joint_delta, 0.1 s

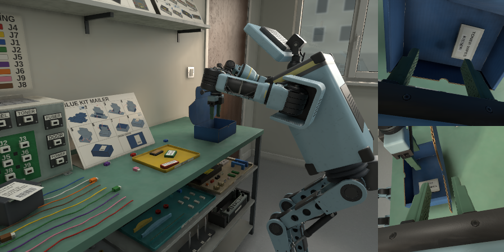R joints 114 34 -57 69 116 -87 -53, 619 -144 260, -2 77 -64, 100 2 0, 33. L joints 133 15 -99 86 102 -85 71, 533 29 126, 1 -1 -100, 3 -100 1, 66. Torso joints 358. Base. Camera -158 1274 441, 56 -79 -26, -82 -58 0

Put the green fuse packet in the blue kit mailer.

L499603510569489479384500 B500500500
